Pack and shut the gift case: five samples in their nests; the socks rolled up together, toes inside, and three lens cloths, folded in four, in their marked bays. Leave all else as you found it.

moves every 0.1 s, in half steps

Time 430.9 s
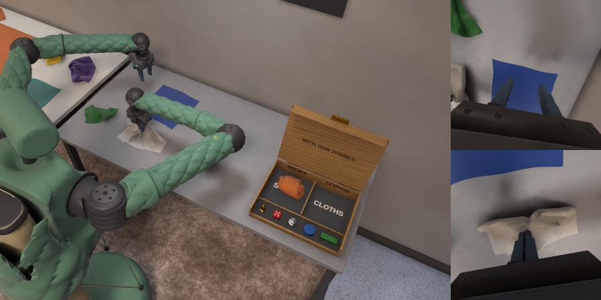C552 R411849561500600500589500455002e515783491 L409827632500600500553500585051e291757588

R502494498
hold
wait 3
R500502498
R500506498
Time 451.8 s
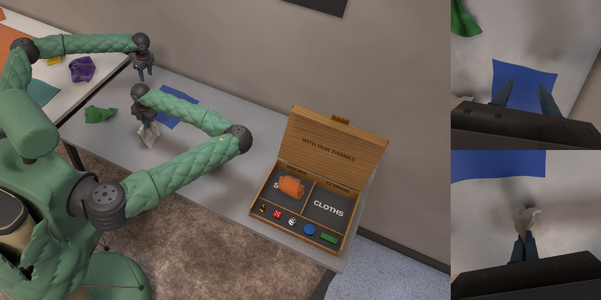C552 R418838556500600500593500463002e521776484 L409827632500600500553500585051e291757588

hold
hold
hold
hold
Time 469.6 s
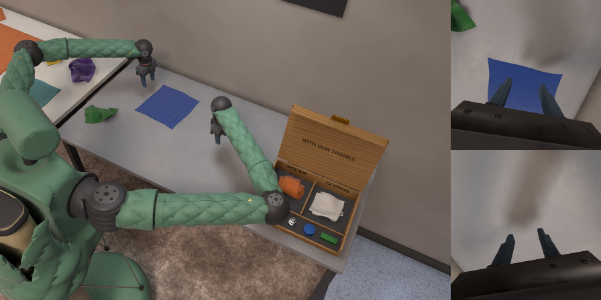C552 R506829533503600505450506413048e548776412 L412835631500600500553500585055e293761588

R438508574496502501504 L498504498
R436508576496502503500 L499504496
R436508576498502502503e476512611 L499504496
R438508574498502502500e473512606 L499506496
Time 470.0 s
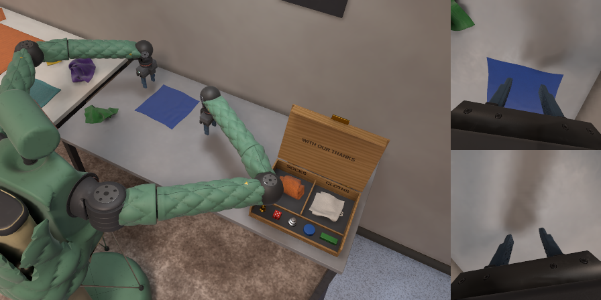C552 R493831549501600502449503414053e545779433 L412837631500600500553500585055e293761588

R438508576498502500500e467514609 L500504498
R438512576498502500500e463514608 L500506498
R440516576498502500500 L500506498
R444518575498502502500 L501510496
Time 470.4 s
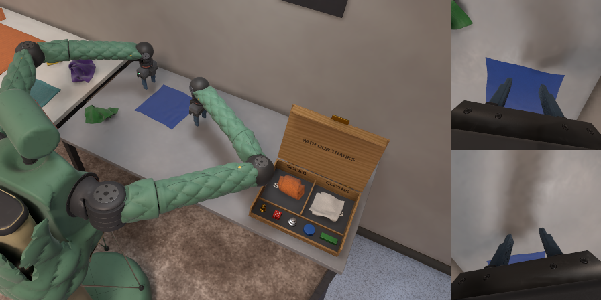C552 R481834566500600500448500415053e539780453 L412839631500600500553500585055e294762588

R444522577 L503514495
R447526580 L503520495
R449528580 L504520497
R451530578 L503520495
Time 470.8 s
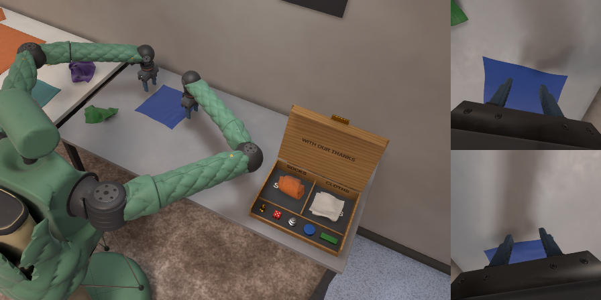C552 R471839581499600499447499415053e530784471 L413842630500600500553500585055e295764588

R448530576 L505522495
R452530573 L503522495
R458526566 L503518495
R468520552 L503512495
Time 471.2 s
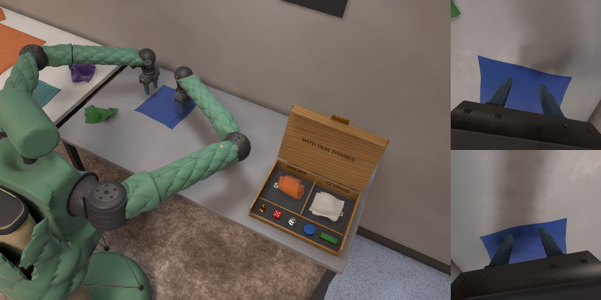C552 R460847598499600499447499415053e519787486 L414848630500600500553500585055e296767588

R478512533 L503508495
R491504514
R496498503
hold
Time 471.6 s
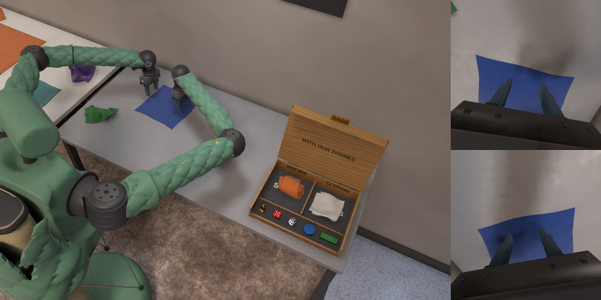C552 R458849603500600500447500415053e515788490 L415849629500600500553500585055e297767588

hold
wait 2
R502498498
hold
R502498498
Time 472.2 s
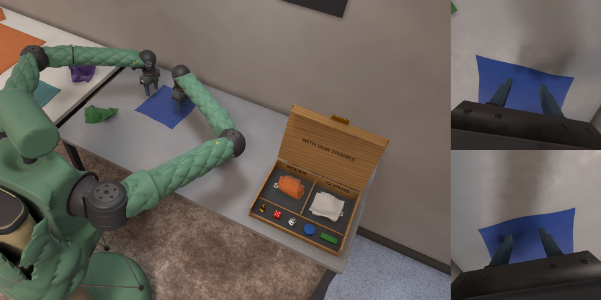C552 R458849603500600500447500415053e515788490 L415849630500600500553500585055e297767588

hold
hold
R500504498 L500504498
R500510498 L500510498
R499518496 L500518498
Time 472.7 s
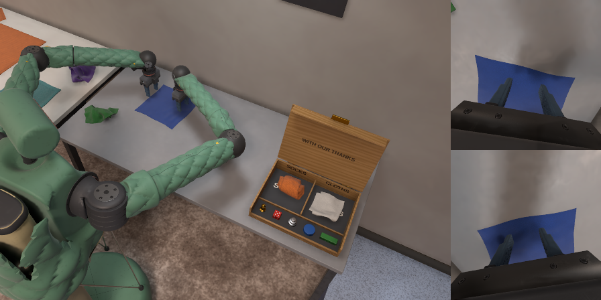C552 R458851603500600500447500415053e515789489 L415851629500600500553500585055e297768588

R499522496 L500522498
R499524496 L500524498
R500522498 L500522498
R500518498 L500518498
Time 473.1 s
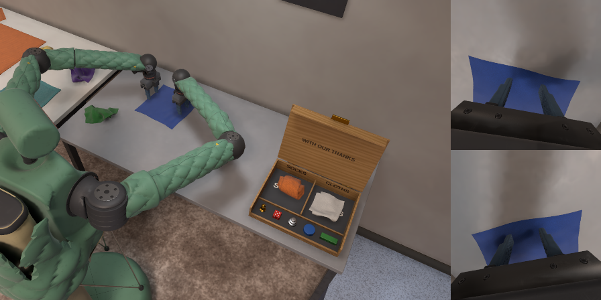C552 R458856603499600500447500415053e515792489 L415856630500600500553500585055e298771588

R500516498 L500516498
R498514498 L500514498
R498514498 L499514496
R500510498 L499512496
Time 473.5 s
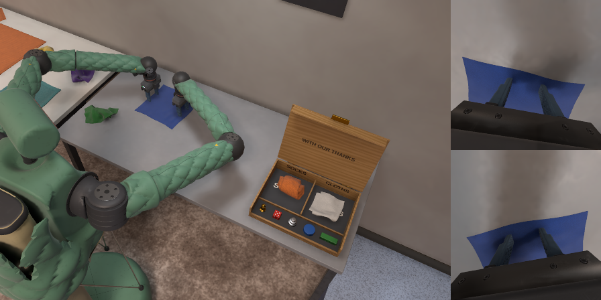C552 R458860603500600500447500415053e514793489 L415860630500600500553500585055e298773588

R501508496 L500508498
R499506496 L500506498
R500504498 L500504498
R500502498
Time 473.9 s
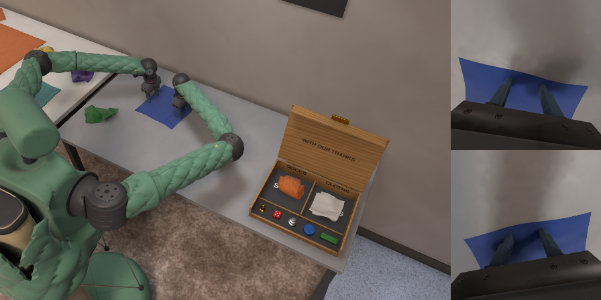C552 R458861603500600500447500415053e514794489 L415861630500600500553500585055e298774588

hold
hold
R500502498500500500495 L500500498500500500493
hold
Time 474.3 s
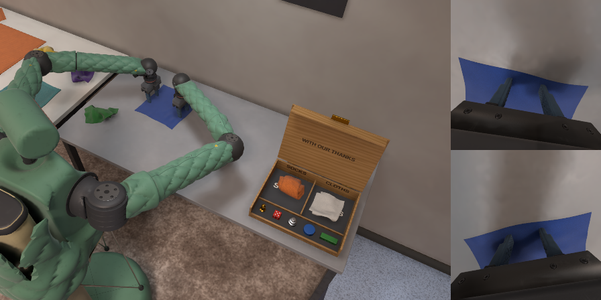C552 R458861603500600500447500415053e514794489 L415861630500600500553500585050e298774588

hold
hold
R500502498500500500494 L499500496500500500495
hold
